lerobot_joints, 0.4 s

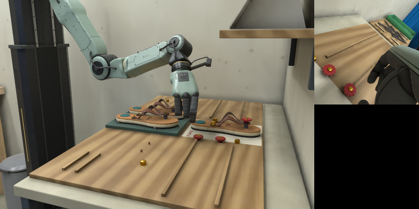R joints -11 30 80 -31 -88 59, 747 27 70, 7 3 -100, 61 -79 2, 23, tips 22 25 129, 23 83 130, 7 52 89, -13 49 79. Torso joints 667. Base. Camera 1212 -689 343, -63 74 -25, 76 65 0
{"j1.pos": -10.6, "j2.pos": 30.5, "j3.pos": 80.3, "j4.pos": -31.5, "j5.pos": -88.3, "j6.pos": 58.8, "grip.pos": 20, "thumb_x.pos": 22.2, "thumb_y.pos": 25.4, "thumb_z.pos": 128.9, "index_x.pos": 22.7, "index_y.pos": 83.1, "index_z.pos": 130.4, "middle_x.pos": 7.4, "middle_y.pos": 52.3, "middle_z.pos": 89.5, "ring_x.pos": -13.3, "ring_y.pos": 48.6, "ring_z.pos": 79.3, "t1.pos": 666.8, "forward.pos": 0.0, "left.pos": 0.0, "turn_left.pos": 0.0}

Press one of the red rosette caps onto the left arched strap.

{"j1.pos": -10.4, "j2.pos": 35.6, "j3.pos": 68.9, "j4.pos": -31.4, "j5.pos": -84.7, "j6.pos": 57.7, "grip.pos": 18, "thumb_x.pos": 22.2, "thumb_y.pos": 27.7, "thumb_z.pos": 128.8, "index_x.pos": 22.6, "index_y.pos": 83.9, "index_z.pos": 130.4, "middle_x.pos": 7.2, "middle_y.pos": 52.4, "middle_z.pos": 89.5, "ring_x.pos": -13.3, "ring_y.pos": 48.6, "ring_z.pos": 80.3, "t1.pos": 666.8, "forward.pos": 0.0, "left.pos": 0.0, "turn_left.pos": 0.0}
